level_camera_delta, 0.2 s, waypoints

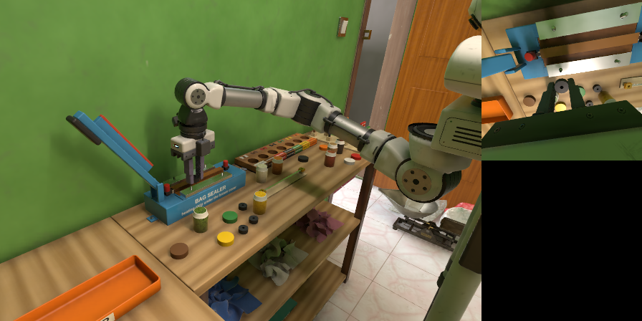R -109 379 704, 0 100 2, 62 -1 78, 25. Base. Camera 495, 2 42 91, 100 -4 0

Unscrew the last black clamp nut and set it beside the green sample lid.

R519497483500557500496 B500500500
